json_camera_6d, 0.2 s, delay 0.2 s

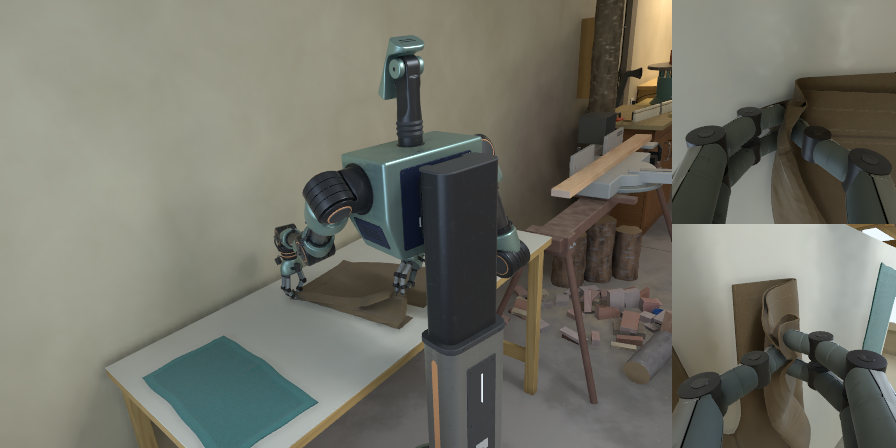R 214 217 1617, -39 89 -23, -53 -42 -73, 0, tips 0 -6 142, 12 7 145, -12 7 144. L -149 255 1812, 10 93 35, 71 -32 63, 1, tips 0 11 145, 12 -7 146, -12 -8 146. Base. Camera 876, -10 -93 -35
{"right": {"position": [0.214, 0.217, 1.617], "rotation": [0.752, 0.160, -0.639, -0.532, -0.424, -0.732], "gripper": 0.000, "thumb": [0.000, -0.006, 0.142], "index": [0.012, 0.007, 0.145], "middle": [-0.012, 0.007, 0.144]}, "left": {"position": [-0.149, 0.255, 1.812], "rotation": [-0.694, -0.187, 0.695, 0.712, -0.317, 0.626], "gripper": 0.001, "thumb": [0.000, 0.011, 0.145], "index": [0.012, -0.007, 0.146], "middle": [-0.012, -0.008, 0.146]}, "base": [0.000, 0.000, 0.000]}

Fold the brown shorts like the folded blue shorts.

{"right": {"position": [0.222, 0.210, 1.618], "rotation": [0.752, 0.160, -0.639, -0.532, -0.424, -0.733], "gripper": 0.000, "thumb": [0.000, 0.018, 0.127], "index": [0.012, -0.014, 0.134], "middle": [-0.012, -0.011, 0.135]}, "left": {"position": [-0.149, 0.238, 1.807], "rotation": [-0.713, -0.179, 0.678, 0.691, -0.343, 0.636], "gripper": 0.000, "thumb": [0.000, -0.021, 0.125], "index": [0.012, 0.018, 0.132], "middle": [-0.012, 0.018, 0.132]}, "base": [0.000, 0.000, 0.000]}
